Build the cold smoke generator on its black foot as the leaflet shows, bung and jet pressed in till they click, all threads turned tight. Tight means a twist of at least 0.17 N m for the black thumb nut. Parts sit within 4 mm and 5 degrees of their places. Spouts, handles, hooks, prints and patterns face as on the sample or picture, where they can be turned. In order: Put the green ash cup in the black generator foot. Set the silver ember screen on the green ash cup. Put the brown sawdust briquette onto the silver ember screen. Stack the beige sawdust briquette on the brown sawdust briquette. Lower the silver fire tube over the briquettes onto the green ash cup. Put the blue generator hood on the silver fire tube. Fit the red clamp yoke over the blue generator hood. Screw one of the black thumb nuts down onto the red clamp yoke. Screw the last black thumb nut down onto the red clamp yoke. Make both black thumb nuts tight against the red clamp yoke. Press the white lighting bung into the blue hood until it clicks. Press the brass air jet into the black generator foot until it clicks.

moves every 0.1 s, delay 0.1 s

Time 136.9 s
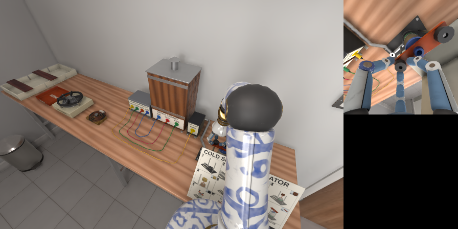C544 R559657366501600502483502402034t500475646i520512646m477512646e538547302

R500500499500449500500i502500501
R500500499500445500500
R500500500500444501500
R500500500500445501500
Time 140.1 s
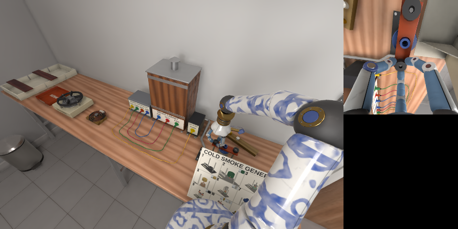C544 R559657365501600501418501443024t500480647i517509648m482511647e573552297

R500500500500555499500t500510495i487494493m510493494
R501500500499555500500t500509496
R501499501499555500500e490498503
R501499501500555499500i489493494
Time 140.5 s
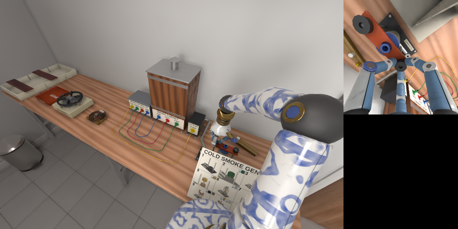C544 R559657365501600499402501521022t500482646i516509646m483510646e566550298

R501499501500555499500
R501499500500555499500
R501499500499555500500
R501499500499555500500
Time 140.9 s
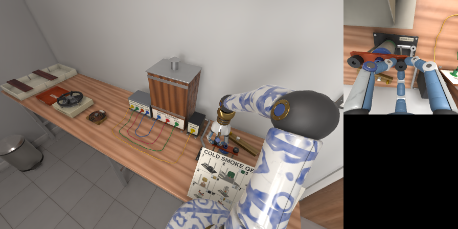C544 R559657365501600499449501586022t500481646i517509647m484510646e560548299

R502499500500555499500
R502499500500555499500i487495495
R501500500500555500500
R501499500499555500500
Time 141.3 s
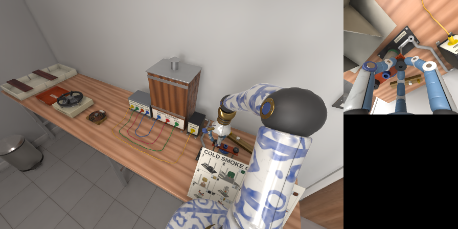C544 R559657366499600499529501596022t500481646i517508647m484510646e555547300

R502499500499555499500
R502500499499555499500e492498500
R501499499500555499500
R501500499500555499500
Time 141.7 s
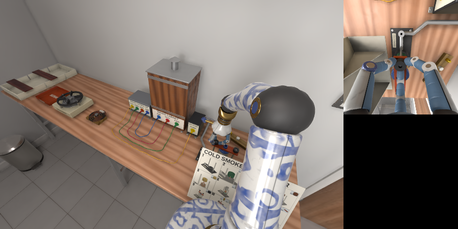C544 R559657366498600500594502535022t500480647i516508647m483509646e550547301

R501500499500555499500
R501499499499555500500
R501499499499555500500
R501500499500555499500
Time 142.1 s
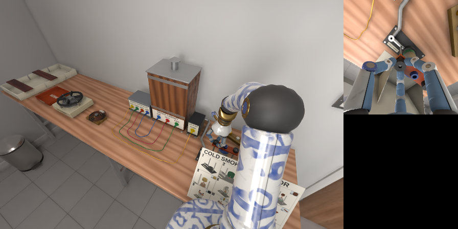C544 R559657366498600501593502464022t500480647i516509647m483509646e546546301

R501500499500554499500
R501499500499555500500i490495494
R500499500499555500500
R500500500500554499500i492495496m510495496
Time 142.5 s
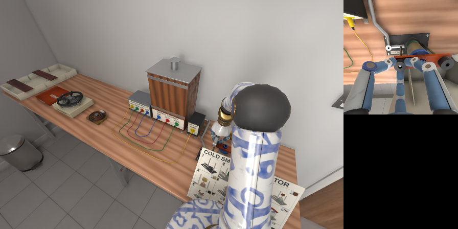C544 R559657366499600502537502407022t500481646i514509646m482509646e540547302

R500499500500539499500t500503498i496497498m505498498
R501499500500517500500t500499500i500499500m500499500
R501500500500504500500t500498500i501500500m499500500
Rt500498501m498500500
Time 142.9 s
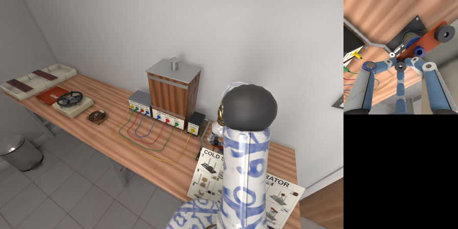C544 R559657365500600502482502402024t500480646i516510647m481510647e536547303

Rt500497500i502501500
Rt500496500i503502500m497501499
Rt500496500i506503500m496503500
hold
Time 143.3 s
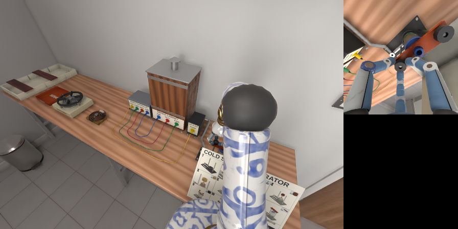C544 R559657365501600502482502402029t500477647i517511647m479511647e536547303

Rm499502500
R500499500500487500500t500499500m501500500
R500499500500466500500
R500500500500451501500
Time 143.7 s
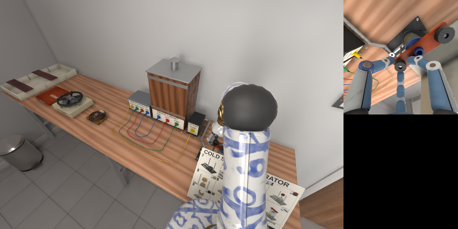C544 R559657365501600502490502401036t500475647i522513647m476513646e536547302

R500500500500445501500
R500499500500445500500
R500499500501445500500
R500500500501445501500
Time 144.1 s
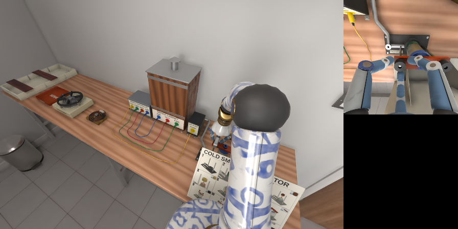C544 R559657366500600501562501421036t500474647i522513647m477513646e541547302

R500500500500445501500
R500500500500445500500
R500500500500445500500
R500499500500445501500
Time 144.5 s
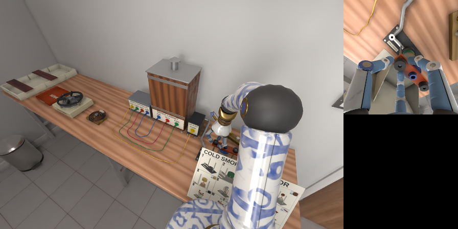C544 R559657366499600500600501492036t500474647i522513647m477513646e546547301

R500499500500445501500
R500500500500445501500
R500500500500445501500
R500500500501445501500
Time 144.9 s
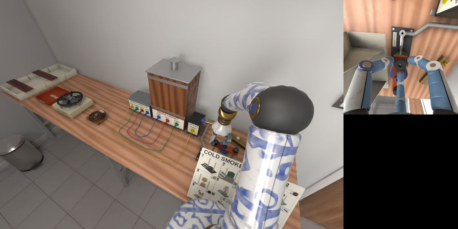C544 R559657366499600499573502568036t500474647i522513647m477513646e551547301

R500500500501445500500
R500500499500445500500
R500499500500445500500
R500499500500445501500
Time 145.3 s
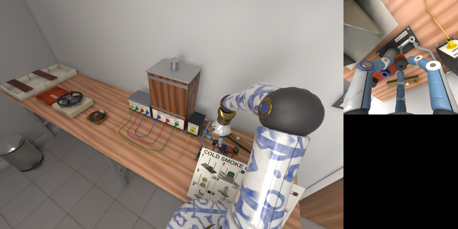C544 R559657365500600498490502599036t500474647i522513647m477513646e556548300

R499500500500445501500
R499500500500445501500
R500500500501445500500
R500500499501445500500
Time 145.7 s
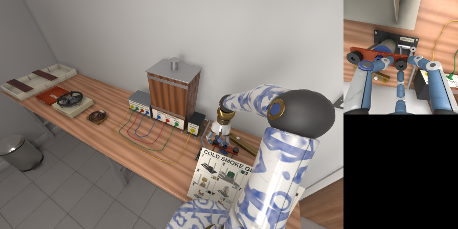C544 R559657366501600498426502568036t500474647i522513647m477513646e560548300

R500500499500445501500e516504497
R500500500500445501500
R500499500501445500500
R500499500501445500500t500505500i496497500m504498500
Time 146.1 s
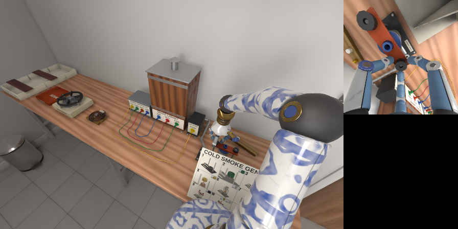C544 R559657366501600500400501492036t500474647i522513647m477513646e566550298

R500500500500445500500
R500500500500458501500t500505500i495497500m504498500
R500500500500480501500t500505500i495497500m504498500
R500500500500508500500t500505500i495497500m504498500
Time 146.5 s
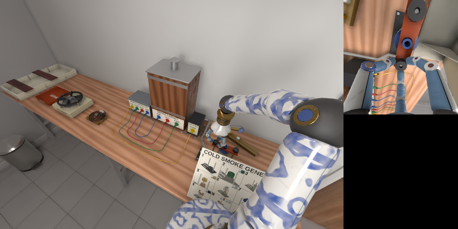C544 R559657365501600501435501424027t500479647i518510647m481511646e573552297

R500500500500534499500t500501500i495497500m504498500
R500500500500550499500t500503498i496498497m504497498
R500500500500555500500t500506497i491495495m507495496
R501500500500555500500t500510496i488494493m511493494e489497503
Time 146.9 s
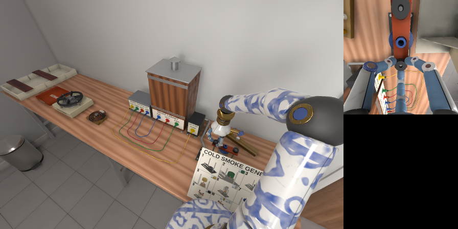C544 R559657366502600500406502467024t500480647i517509647m482510647e567550298

R501500500499555500500t500509496m510493495
R501499500499555499500
R500499500499555499500
R501500500500555499500t500507497
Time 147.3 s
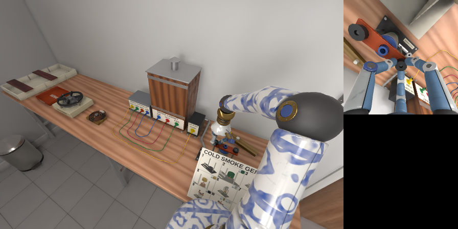C544 R559657365501600499411502546022t500482646i516509647m483510646e561548299

R501500501500555500500
R501499501500555500500
R501499500499555500500
R501500500499555499500
